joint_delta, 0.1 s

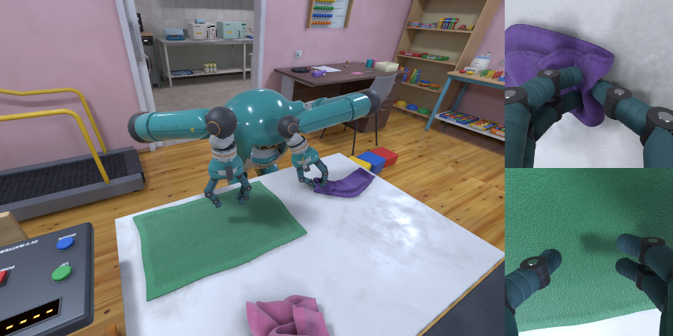R joints 141 88 -77 98 111 -103 -44, 538 -292 830, 0 5 -100, 3 100 5, 46, tips 0 -32 146, 12 31 147, -12 31 147. L joints 154 37 -91 101 -80 107 -27, 495 38 781, 25 46 -85, -41 -75 -52, 7, tips 0 11 146, 12 -13 147, -12 -13 147. Torso joints 176. Base. Camera 1036 -423 1279, -78 31 -55, 35 94 3

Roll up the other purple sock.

R500499500500500500501501t500500500i500500500m500501500 L493546528505517481472493t500495500i500505500m500506500
